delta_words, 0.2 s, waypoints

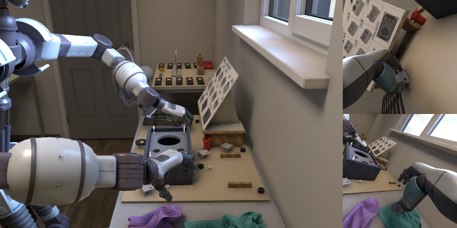R 6 551 836, 32 89 34, 60 -46 65, 81, tips 21 7 153, 34 109 155, 9 108 155. L 44 694 1603, 30 85 43, -94 21 26, 33, tips 21 -31 152, 33 -85 154, 9 -85 153. Base. Camera 1588, -1 37 93, 100 3 0

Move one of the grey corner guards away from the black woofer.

R right 0t500500500i500500500m500501500 L left 4 up 18 near 12 close 20t502487497i499509498m500506498 B500500500
